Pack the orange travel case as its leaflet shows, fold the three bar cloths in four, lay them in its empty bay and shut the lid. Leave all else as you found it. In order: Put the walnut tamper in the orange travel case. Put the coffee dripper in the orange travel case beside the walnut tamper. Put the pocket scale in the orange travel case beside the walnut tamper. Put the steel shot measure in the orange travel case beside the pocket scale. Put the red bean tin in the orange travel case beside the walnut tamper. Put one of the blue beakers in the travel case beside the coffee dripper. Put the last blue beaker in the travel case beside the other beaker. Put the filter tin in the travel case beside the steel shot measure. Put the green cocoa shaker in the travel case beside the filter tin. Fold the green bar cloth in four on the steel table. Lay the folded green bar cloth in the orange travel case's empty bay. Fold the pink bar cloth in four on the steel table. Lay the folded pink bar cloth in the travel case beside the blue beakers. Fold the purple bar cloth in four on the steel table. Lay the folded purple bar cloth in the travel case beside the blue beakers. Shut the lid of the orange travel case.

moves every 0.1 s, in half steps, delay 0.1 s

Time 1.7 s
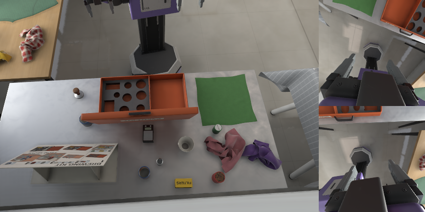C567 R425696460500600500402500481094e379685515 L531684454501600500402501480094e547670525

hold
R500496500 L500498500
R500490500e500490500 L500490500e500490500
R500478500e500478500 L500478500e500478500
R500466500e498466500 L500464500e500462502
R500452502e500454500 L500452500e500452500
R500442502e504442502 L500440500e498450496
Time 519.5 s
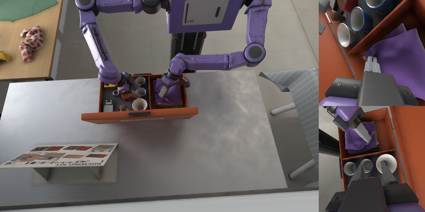C567 R467747377552585502504500400050e414678453 L498765379458580457556560557003e603704398

L504514506493500508500
L506510506e510516505
L506508504
hold
hold
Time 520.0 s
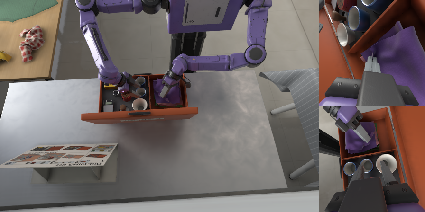C567 R467747377552585502504500400050e414678453 L498768380455577454553564555003e605706399

hold
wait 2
L502500502498500502500
L506500506
L509500509
L511500511498500502500
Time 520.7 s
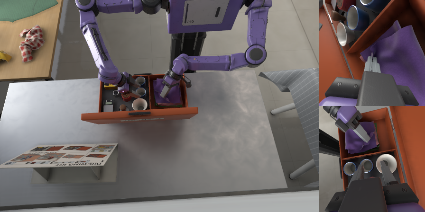C567 R467747377552585502504500400050e414678453 L499768381454576454553565554003e606707399

L513500513496500502500
L513498515496500504500
L515498513496500504500
L515498513
L513500511498500502500
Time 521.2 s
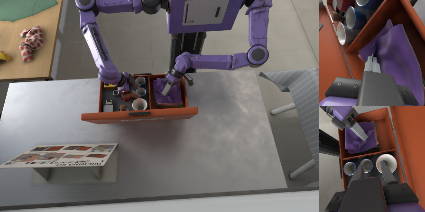C567 R467747377552585502504500400050e414678453 L502768384453574452552567553003e609707400

L509500511498500502500
hold
hold
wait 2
L500496498
L498494496
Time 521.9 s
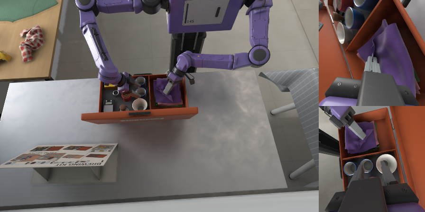C567 R467747377552585502504500400050e414678453 L503768385452573451551568552003e610708400

L494492494
L491490491
L489490489
L487488487
L485490485e490500501
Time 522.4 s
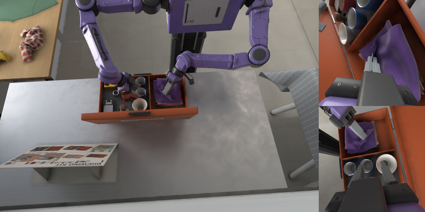C567 R467747377552585502504500400050e414678453 L502766383452573451551568552003e609707399

L483492485502500498500
L483498487504502498500
L485502485506502496500
L489508487509502493500
L491510489513502491500
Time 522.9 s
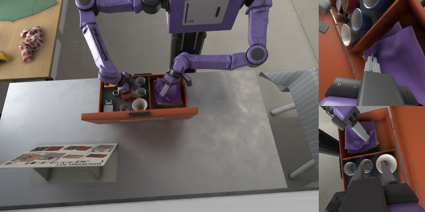C567 R467747377552585502504500400050e414678453 L498766380453575454553566554003e606706399

L494512496517502489500
L496512498521504488500
L500512500525504484500
L502512500527504482500
L504510502528504480500e474490500
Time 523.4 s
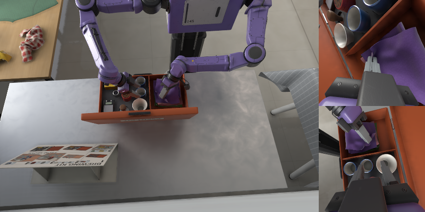C567 R468747377552585502504500400050e414678453 L497768379459584465559553561003e601702398

L504508504528504480500e472494502
L504506504528504480500e470496504
L502506504528502480500
L504506502528502480500
L502504504528502480500
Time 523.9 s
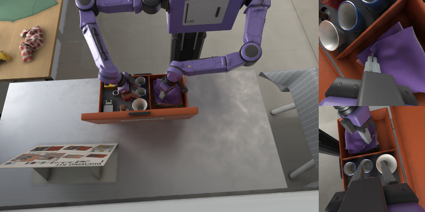C567 R468747377552585502504500400050e414678453 L498770380471594484566532568003e595701399

L504504502525502482500
L502504502521502486500
L502502502517500489500
L502500502513500491500
L502500502
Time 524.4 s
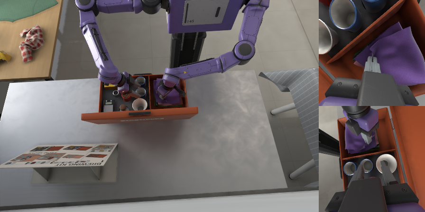C567 R467747377552585502504500400050e414678453 L498771380481598500570513571003e588700400

hold
hold
hold
hold
L498500498500500500510
L496500496500500500512
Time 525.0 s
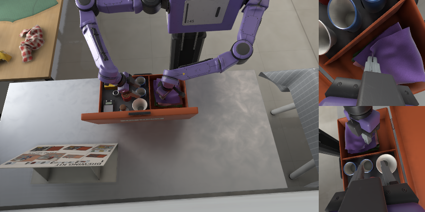C567 R467747377552585502504500400050e414678453 L498771380483599502570510571010e587700400

L494500494
L494500494500500500506
L494500494
L494500496500500500506
L494498496
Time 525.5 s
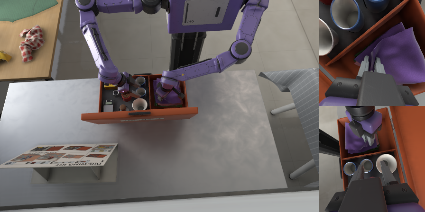C567 R467747377552585502504500400050e414678453 L497771379483599502570510571027e586700401

L494498494500500500505
L494498494
L494500494
hold
hold
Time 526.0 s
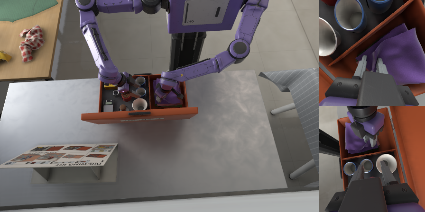C567 R467747377552585502504500400050e414678453 L496771378484599502570510571032e584700402

L498500500
L500498500
L500494500
L500486500e502498498
L502478502e508496497
L504470504e515490493
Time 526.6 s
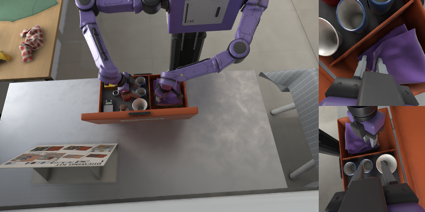C567 R467747377552585502504500400050e414678453 L496769378484599502570510571032e584699401

L508462507498500502500e523486488
L511456509498500504500
L515452513498500506500
L519450517495500508500
L521452520495500508500
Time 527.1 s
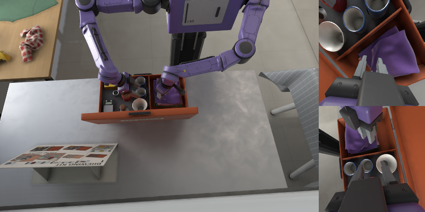C567 R467747377552585502504500400050e414678453 L498760380481598500569514571032e590696398

L522454522495500508500e545482483
L521458520496500506500e539484487
L519464517498502506500e535490491
L513472513498502504500
L509480511
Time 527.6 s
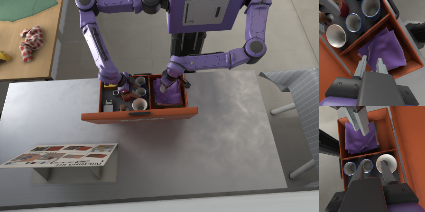C567 R467747377552585502504500400050e414678453 L502752384476597497569519570032e598692396

L506488506500500502500
hold
hold
hold
R498494504500500502491 L510496499502498500504
R493486510 L520490498506494502507
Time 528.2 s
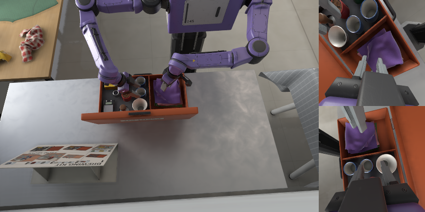C567 R467747377552585502504500400050e414678453 L503751385475597497569520570032e600692395

R489474515500502504500 L534482497512490505500
R484466523500504506492 L548476498517486507504e559500494
R480454529499504508500e501472542 L562468497523480508500e576504498
R475448534499506510492 L574464498527478510503
R473442538501504510500 L579460494531476510500
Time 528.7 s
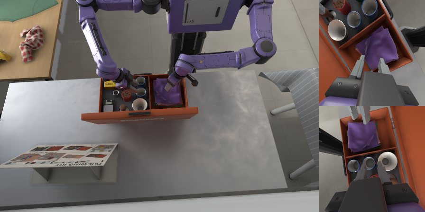C567 R464741381549587501502500400025e414673460 L511746384471596504561515578046e612691395

R471444542501506510492 L581458492531476512500
R470446546501504510500 L577458486529476516500e593502515
R470450548501504510492 L574458482527476518504e596512523
R470454552501504510500 L566460473524476524500
R470458556501504510500 L561460467520476528500
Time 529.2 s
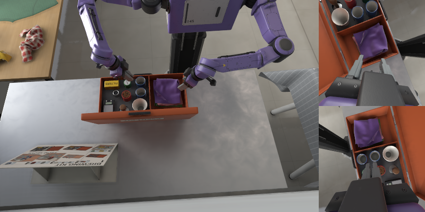C567 R458730389543590499498500400008e416667472 L527738382459589517546504589050e632692398

R469462560501504512500 L557462458518476531500
R469464562501504512497 L554462452514478533504
R467464562501504512500 L552462448513476535500
R467466560501504510500 L550462446511476535500e557528540
R472468556501502510500 L548462446511476535500
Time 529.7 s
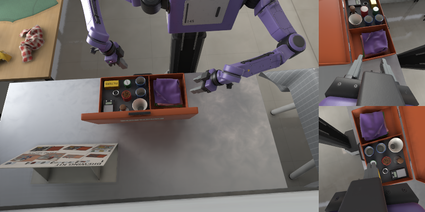C567 R451722402535594498495499400001e421662487 L538730373437575518530502596054e647697406

R476472548501502508500 L546462445511478535500
R481478537502502506500e525480536 L538464443513478535500
R486486527502502504500 L531466438515478535500
R493492515502500502500 L521470435517478535500
R495496508 L511472431517478535500e493532510
